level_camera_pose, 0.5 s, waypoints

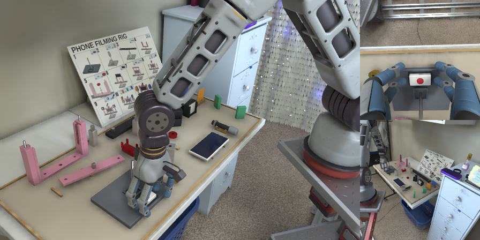R -29 567 536, 1 100 0, -58 0 -81, 61, tips 18 -39 147, 18 39 147, -18 39 147, -18 -39 147. Base. Camera 1429, 4 52 85, 100 -7 0
R493642384501600500442500419061t500500500i500500500m500500500r500500500 B500500500

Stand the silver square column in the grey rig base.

R495623394500600500437500422062
